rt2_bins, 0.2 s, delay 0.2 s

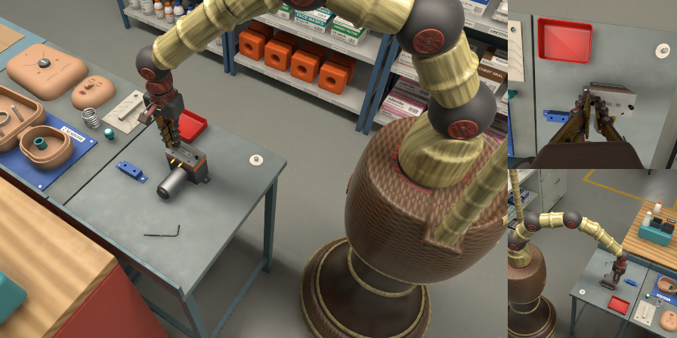R 708 114 115, 0 0 -100, -100 2 0, 8. Base. Camera 197 716 1017, 23 -54 -81, -92 -39 -1

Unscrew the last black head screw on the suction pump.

0 130 129 128 128 128 218 245 128 128 128
